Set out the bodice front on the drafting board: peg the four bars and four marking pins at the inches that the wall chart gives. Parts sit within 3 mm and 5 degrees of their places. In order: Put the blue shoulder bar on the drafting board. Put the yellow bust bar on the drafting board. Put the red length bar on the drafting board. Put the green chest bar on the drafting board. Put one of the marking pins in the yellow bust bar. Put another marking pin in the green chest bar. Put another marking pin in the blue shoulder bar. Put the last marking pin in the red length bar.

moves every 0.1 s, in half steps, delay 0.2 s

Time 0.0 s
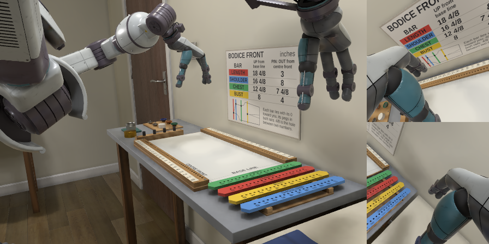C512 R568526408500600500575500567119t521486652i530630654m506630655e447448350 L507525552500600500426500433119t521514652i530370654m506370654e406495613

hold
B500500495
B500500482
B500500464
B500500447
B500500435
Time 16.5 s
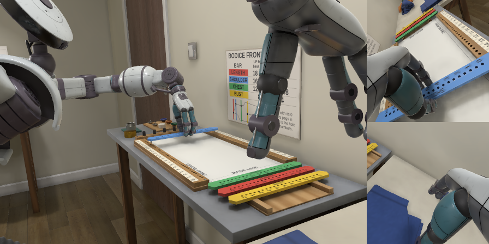C512 R537526339500600500593500537119t521486652i530630654m506630655e404448327 L495579580502600496451504587029t522467653i530418654m506417654e378532637

hold
L498498498
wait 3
L502502502
L502506502500502498500
L502508502
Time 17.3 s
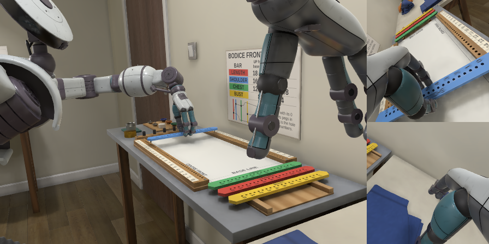C512 R537526339500600500593500537119t521486652i530630654m506630655e404448327 L495579579502600496451504587029t522467653i530418654m506417654e377532637

L502510502502504498500
L504510501
L502510502t502485497
L500510500
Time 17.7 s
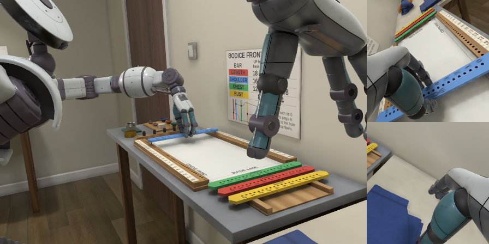C512 R537526339500600500593500537119t521486652i530630654m506630655e404448327 L495581580503600497453504588029t522467653i530418654m506417654e378533637

L500512500
L500512500
L500510500
L500508500
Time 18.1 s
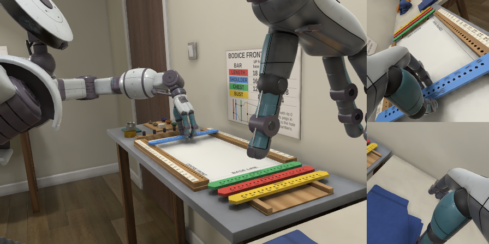C512 R537526339500600500593500537119t521486652i530630654m506630655e404448327 L496583580503600497453504588029t522467653i530418654m506417654e378533637

hold
hold
Lt501490498i500506499m500504499
Lt500498500i500501500m500501500
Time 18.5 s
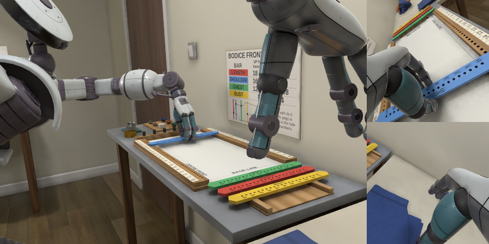C512 R537526339500600500593500537119t521486652i530630654m506630655e404448327 L496585580503600497453504588029t522467653i530418654m506417654e378534637

Lt500501500i500499500m500499500
hold
L500500500t500501500i500499500m500499500
L500498500i500499500m500499500
L500490500t500502500i500498500m500497500
L501482496t500502500m500498500
L507470484
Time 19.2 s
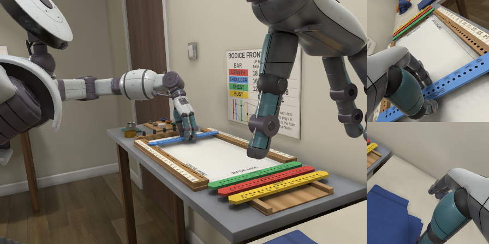C512 R537526339500600500593500537119t521486652i530630654m506630655e404448327 L496584580503600497453504588033t522469653i530416654m506415655e378534637

L517462469
L528464444i500499500e544484494
L539472422
L546486404t499500500
